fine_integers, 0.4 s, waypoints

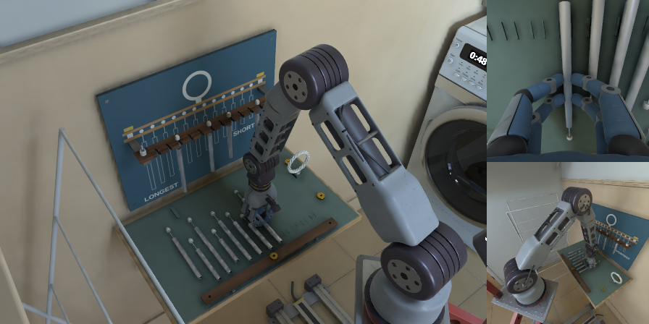R 637 -307 14, 0 -1 -100, 71 71 0, 8, tips 18 -12 146, 18 12 146, -18 12 146, -18 -12 146. Base. Camera 505 582 1165, 14 -69 -71, -98 -19 -1
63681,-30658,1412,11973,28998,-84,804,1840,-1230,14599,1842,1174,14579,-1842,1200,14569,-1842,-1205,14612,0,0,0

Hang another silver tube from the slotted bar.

64471,-29485,4412,11980,28948,-34,0,1828,-637,14371,1842,386,14260,-1842,489,14273,-1842,-391,14292,-1,6,-2
